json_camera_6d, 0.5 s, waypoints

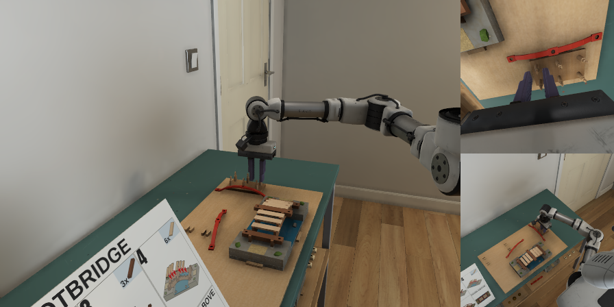R 85 75 1127, 3 94 35, -92 -11 38, 22. Base. Camera 529, -3 -94 -35
{"arm": {"position": [0.085, 0.075, 1.127], "rotation": [-0.392, 0.330, -0.859, -0.919, -0.113, 0.376], "gripper": 0.022}, "base": [0.000, 0.000, 0.000]}

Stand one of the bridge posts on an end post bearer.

{"arm": {"position": [0.086, 0.101, 1.137], "rotation": [-0.395, 0.330, -0.857, -0.918, -0.116, 0.379], "gripper": 0.022}, "base": [0.000, 0.000, 0.000]}
